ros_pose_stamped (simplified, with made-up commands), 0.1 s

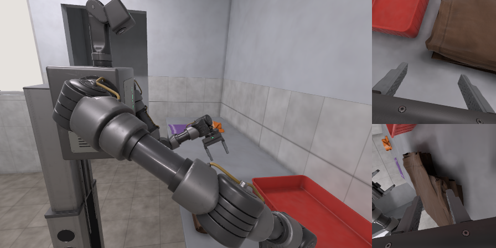R 589 -213 88, -2 88 -47, -2 -47 -88, 43. L 585 171 170, 36 -46 -81, -93 -8 -37, 90. Base. Camera 233 -693 638, 16 94 -30, 99 -16 4
right_pose: {position: {x: 0.5889, y: -0.2127, z: 0.0879}, orientation: {x: -0.857, y: 0.002, z: 0.015, w: 0.514}}
right_gripper: {position: 0.0431}
left_pose: {position: {x: 0.5853, y: 0.1709, z: 0.1699}, orientation: {x: 0.670, y: -0.677, z: 0.304, w: 0.034}}
left_gripper: {position: 0.0898}
base: {forward: 0.0000, left: 0.0000, turn_left: 0.000}

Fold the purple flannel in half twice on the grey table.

right_pose: {position: {x: 0.5911, y: -0.2189, z: 0.0936}, orientation: {x: -0.857, y: 0.001, z: 0.016, w: 0.515}}
right_gripper: {position: 0.0466}
left_pose: {position: {x: 0.5853, y: 0.1710, z: 0.1699}, orientation: {x: 0.670, y: -0.677, z: 0.304, w: 0.034}}
base: {forward: 0.0001, left: 0.0000, turn_left: 0.000}
